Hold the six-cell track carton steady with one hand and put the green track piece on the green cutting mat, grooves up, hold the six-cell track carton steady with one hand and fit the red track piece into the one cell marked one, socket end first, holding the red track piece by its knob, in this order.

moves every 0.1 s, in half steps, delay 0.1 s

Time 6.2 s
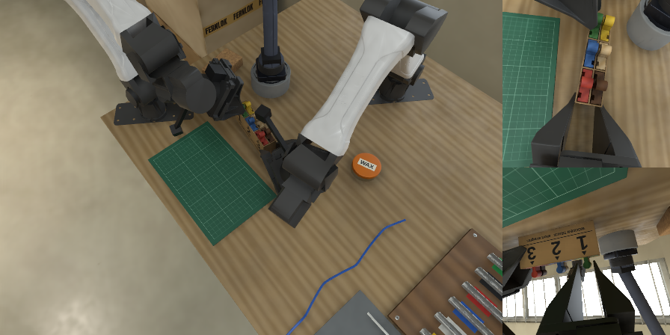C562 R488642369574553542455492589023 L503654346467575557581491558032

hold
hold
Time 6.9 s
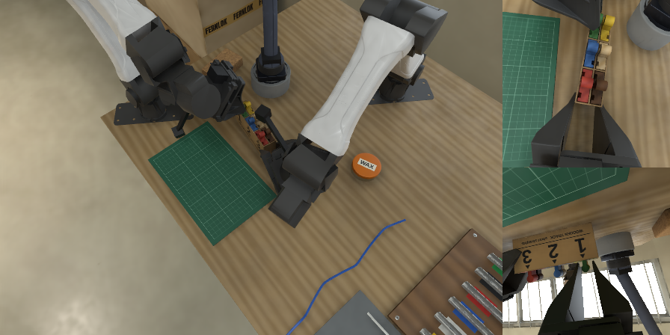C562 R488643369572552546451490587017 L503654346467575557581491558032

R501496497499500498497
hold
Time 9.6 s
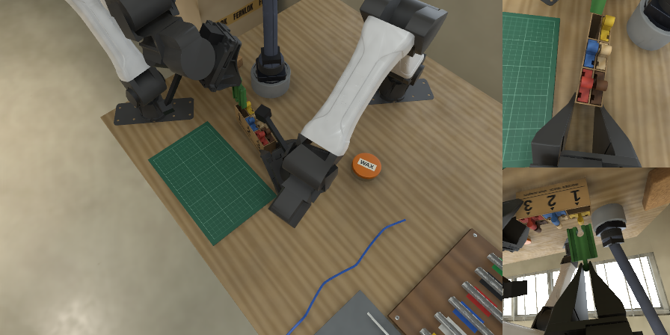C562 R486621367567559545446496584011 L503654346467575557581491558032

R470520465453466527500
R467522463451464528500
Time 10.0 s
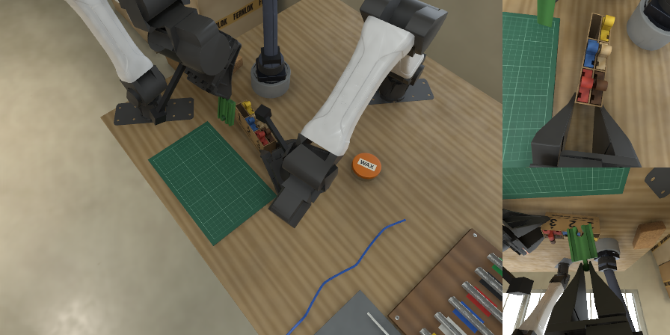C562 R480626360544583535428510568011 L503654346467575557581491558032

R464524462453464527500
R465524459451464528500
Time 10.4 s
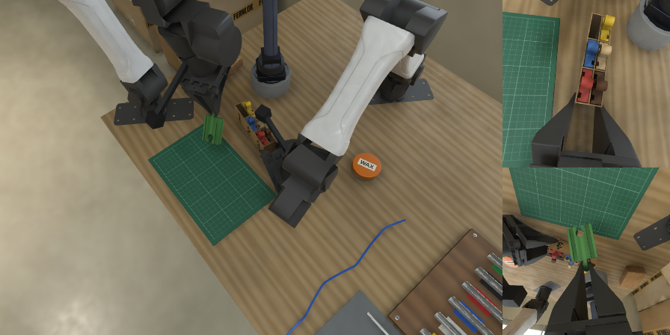C562 R473630352521597513412513545011 L503654346467575557581491558032

R469526457450464526500
R467540458451464528500
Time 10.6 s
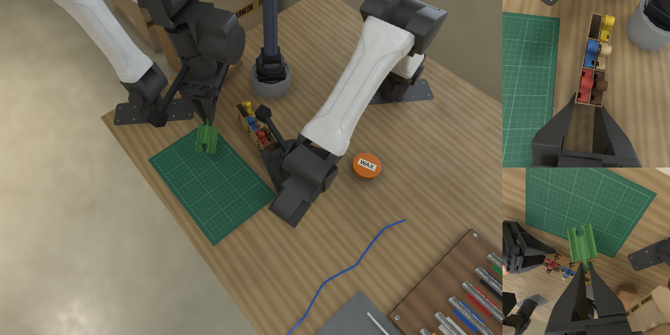C562 R470633347512599498406512532011 L503654346467575557581491558032

R468556460453466527500
R473560466461472521500
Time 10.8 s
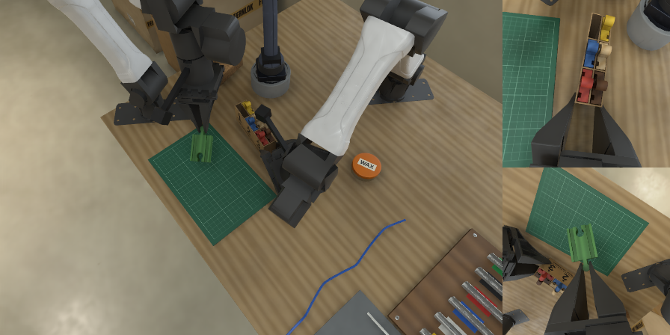C562 R467637343503598483402507519011 L503654346467575557581491558032

R482552475471480514500
R492532484484490508500
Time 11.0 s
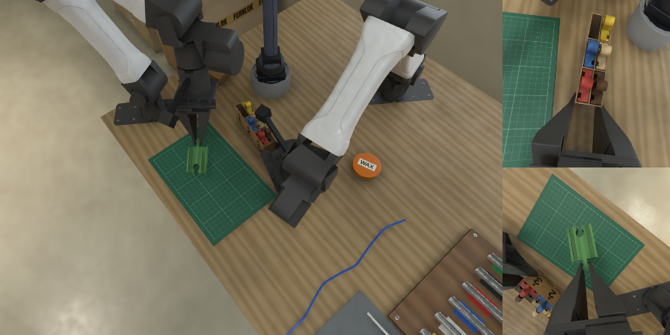C562 R464643341499596471400502510011 L503654346467575557581491558032

hold
hold
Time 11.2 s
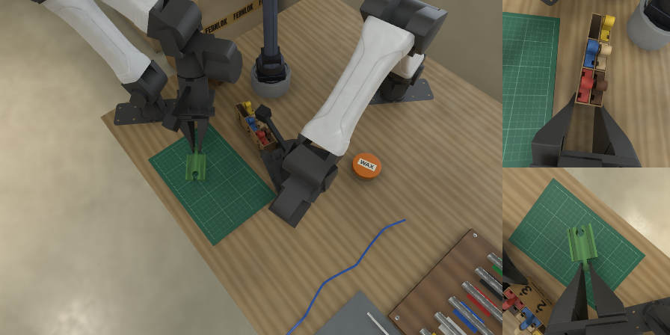C562 R464646339498594467400500507011 L503654346467575557581491558032

hold
R498510501500498500500
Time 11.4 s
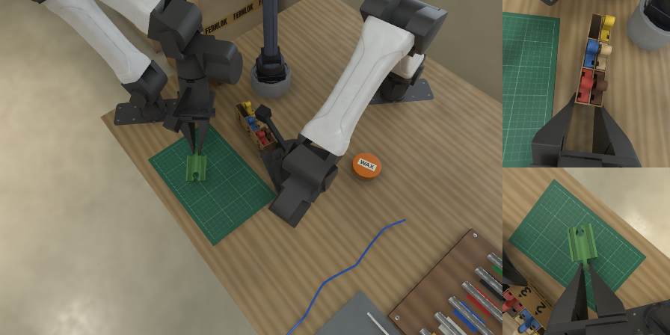C562 R464646339498594467400500507011 L503654346467575557581491558032

R499518503499498498500
R500530504498496496500
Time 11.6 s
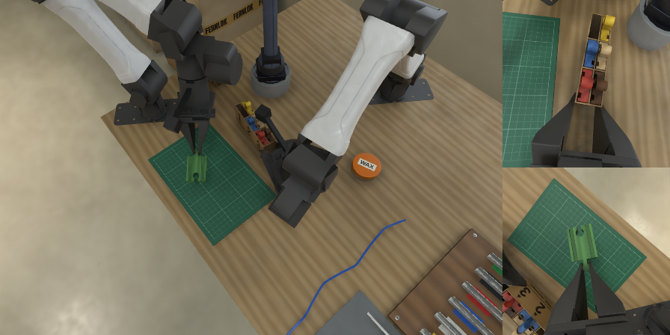C562 R464647340498594467400500507011 L503654346467575557581491558032

R500538504499496494500
R500542504499496494500
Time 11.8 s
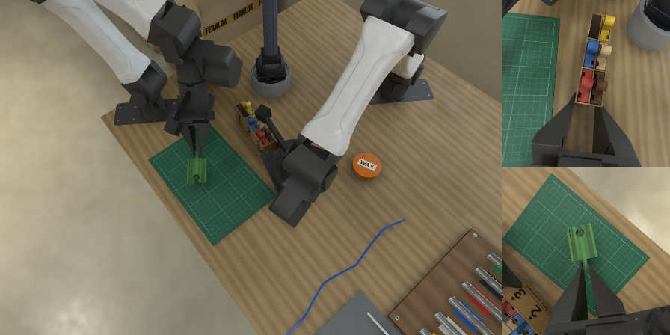C562 R463651340500594467400502506011 L503654346467575557581491558032

R499542503
R501538502498500496500
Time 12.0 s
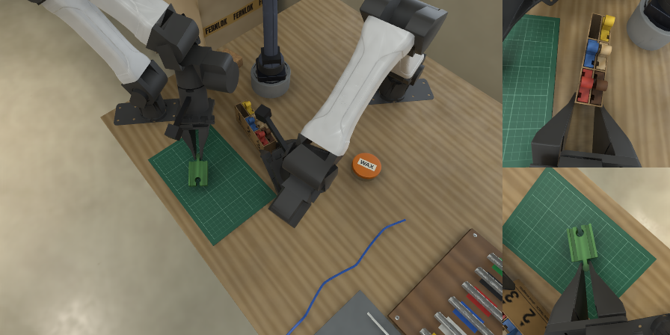C562 R463655340502594467400503505011 L503654346467575557581491558032

R501534502
R501528502
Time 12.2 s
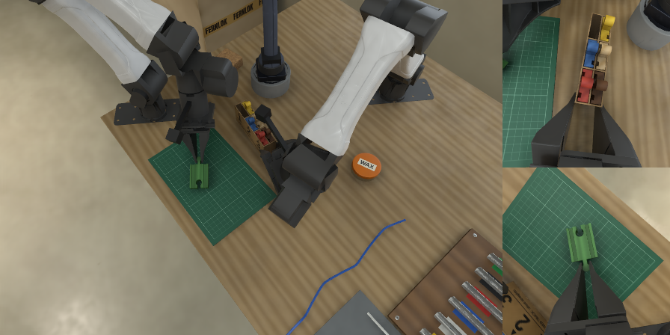C562 R463658340502594466400505505011 L503654346467575557581491558032

R499524503501500502500
R497516504
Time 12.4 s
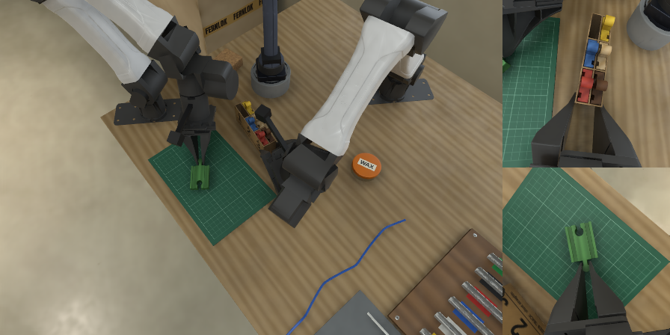C562 R464660340503594465400505505011 L503654346467575557581491558032

hold
hold
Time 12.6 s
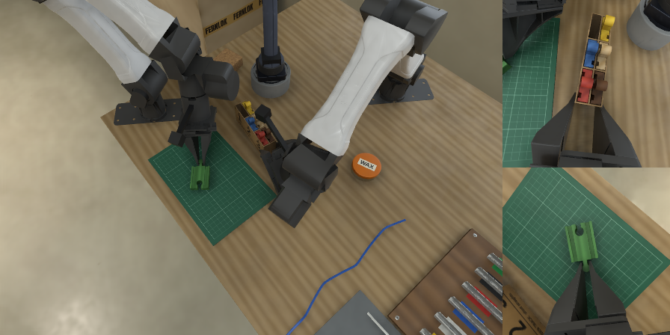C562 R464660340503594465400505505011 L503654346467575557581491558032

R495508504503500501503
R495506504503500501511
hold
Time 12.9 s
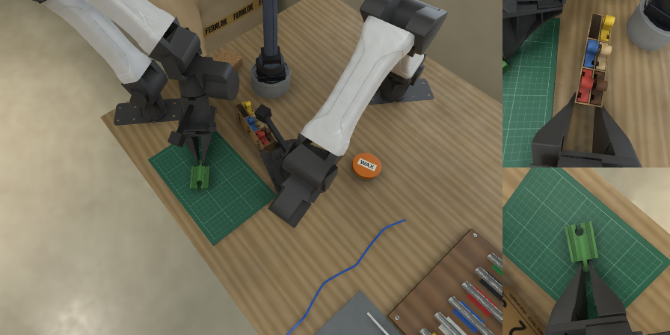C562 R464660340502594465400505506021 L503654346467575557581491558032

R498502505
hold
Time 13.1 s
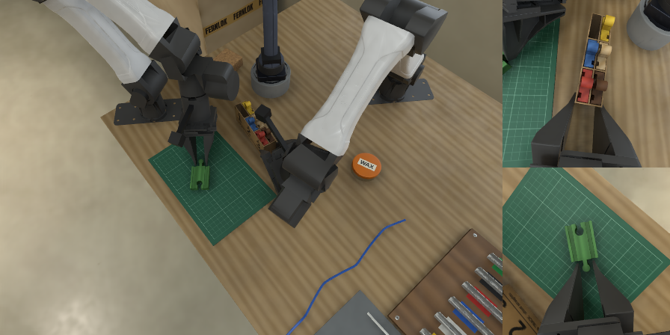C562 R464660340503594465400505505022 L503654346467575557581491558032

R497500504
R501486502
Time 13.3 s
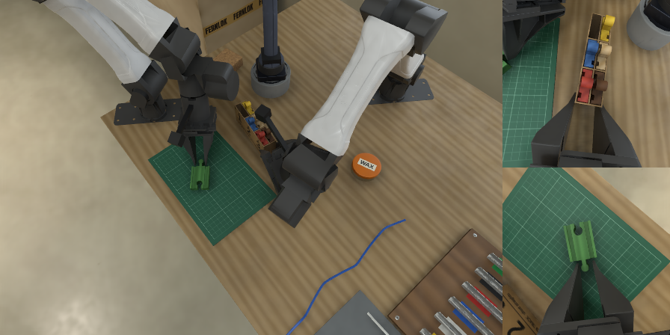C562 R463660340502594466400504506022 L503654346467575557581491558032

R504468503499500498500
R507444506500500496500
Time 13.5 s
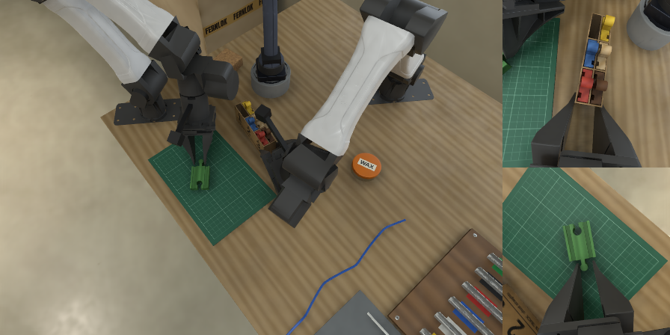C562 R463657341502594466400504505022 L503654346467575557581491558032

R506426508502504495500
R518420516506516488500
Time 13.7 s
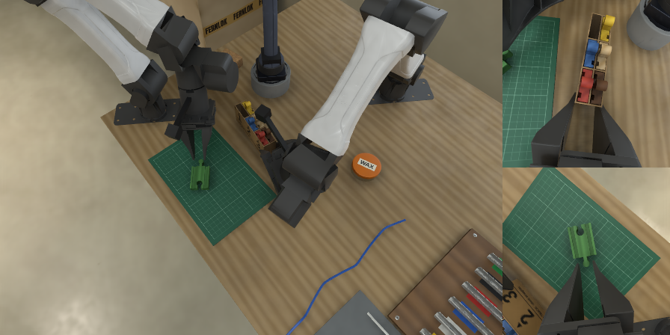C562 R464651341503594466400506506022 L503654346467575557581491558032

R534424521510530480500
R550440525515542471500
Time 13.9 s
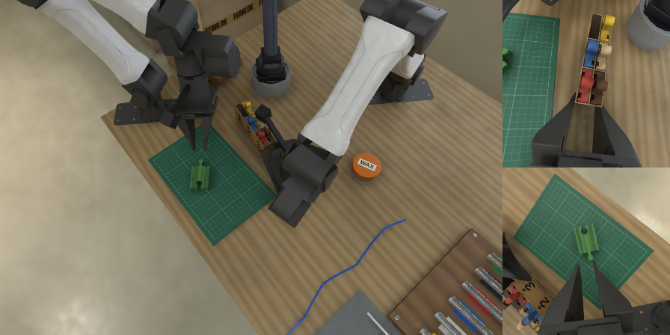C562 R467643343506595468402512516022 L503654346467575557581491558032

R559454525515548466500
R563464525514548465500
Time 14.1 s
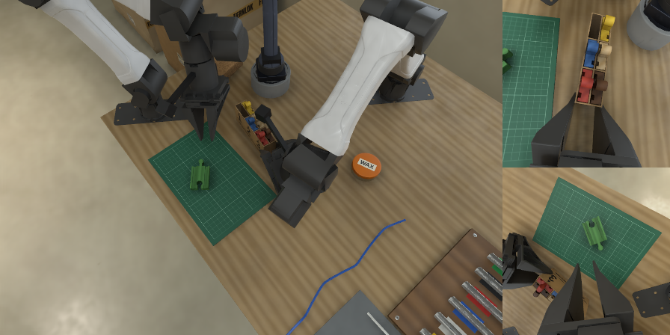C562 R473638345512595471408521532022 L503654346467575557581491558032

R562466524514548465500
R560472524517548465500
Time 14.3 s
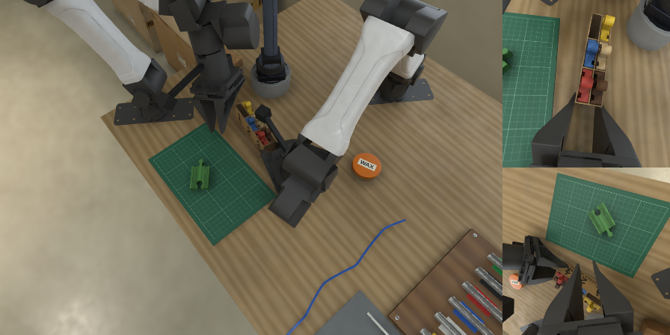C562 R479635348519594473418530548022 L503654346467575557581491558032

R560480524517548465500
R562490524516550464500
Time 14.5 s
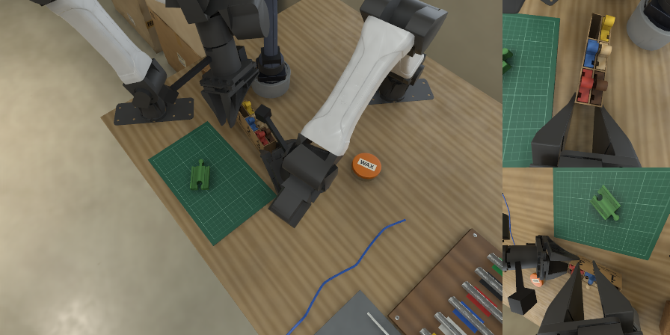C562 R484633350525593475431536562022 L503654346467575557581491558032

R560494520514548465500
R552492515512540470500
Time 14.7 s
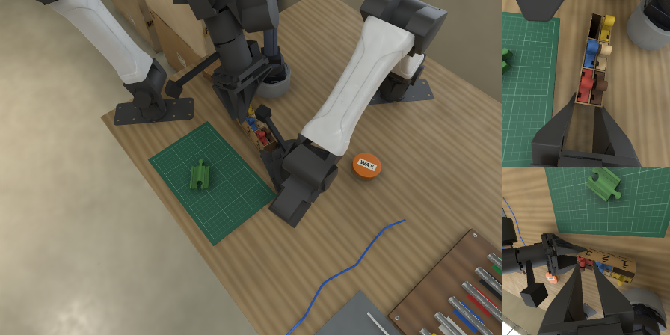C562 R490633352532591474447540575022 L503654346467575557581491558032

R541486512508528479500
R525488506505516487500
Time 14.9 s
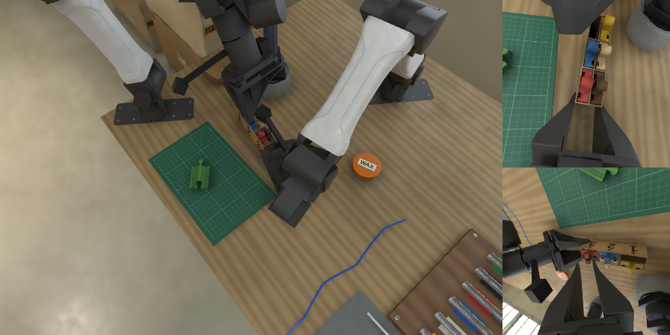C562 R493632353536589474458541581022 L503654346467575557581491558032

R512494503502506495500
hold
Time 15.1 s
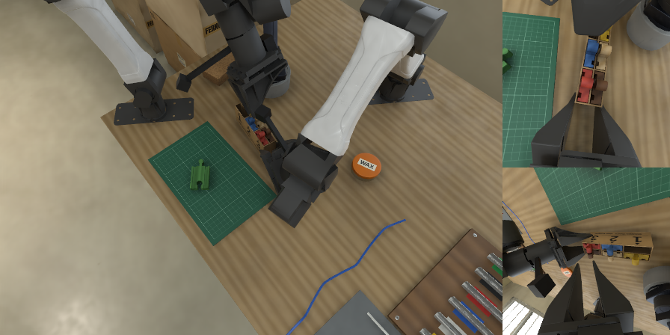C562 R495631353537589473461541583022 L503654346467575557581491558032

hold
R503512496498502501500
R500526491
